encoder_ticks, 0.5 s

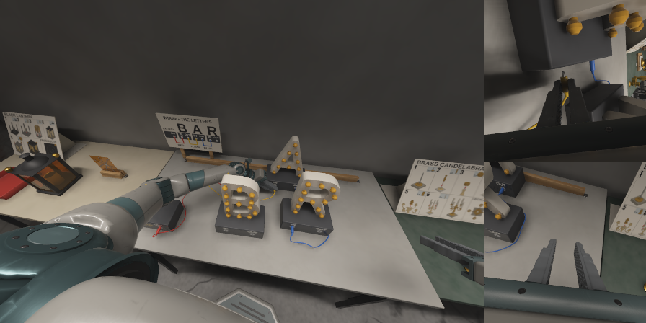R joints -40 76 25 130 -124 42 22, 510 -446 259, 67 22 -71, 33 -94 2, 33. L joints 40 32 -61 80 -96 39 38, 675 62 53, 30 -72 -63, 14 -62 77, 12. Torso joints 853. Base. Camera 130 29 781, 66 26 -71, 37 -93 0
1591,2917,2337,3527,634,2525,2294,33,2504,2409,1359,2957,960,2492,2477,12,853,0,0,2048

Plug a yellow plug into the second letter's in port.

1591,2917,2336,3527,634,2525,2295,33,2506,2397,1367,2921,968,2480,2453,0,853,0,0,2048
